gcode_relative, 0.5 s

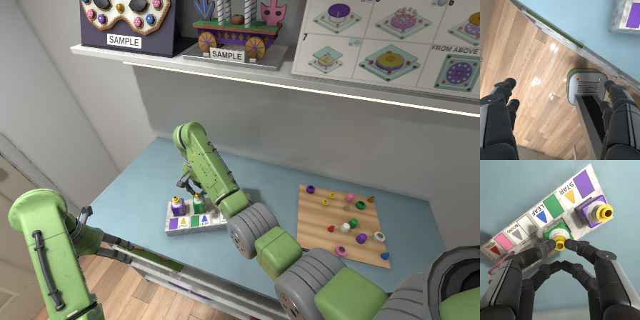R 600 54 149, 1 3 -100, 56 82 3, 11, tips 19 -12 146, 18 14 146, -18 7 144, -18 -5 144. L 396 334 166, 0 0 -100, 0 -100 0, 126, tips 18 74 147, 18 -74 147, -18 -74 147, -18 74 147. Base. Head -10 45. Camera 115 -13 776, 70 -12 -71, -17 -99 0

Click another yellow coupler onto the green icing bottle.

T1 G91 G1 X0.2 Y-0.2 Z-7.6 A0.0 B0.0 C0.0 S0.0
